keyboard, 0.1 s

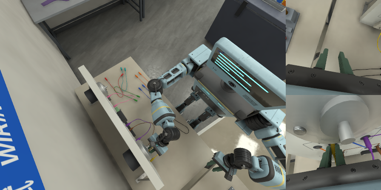R 20 853 -24, -59 68 -43, -60 -1 80, 12. L 399 877 -107, -32 90 -28, -66 0 75, 30. Base. Camera 1133, -1 93 37, 100 1 0

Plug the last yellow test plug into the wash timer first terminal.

R> x11
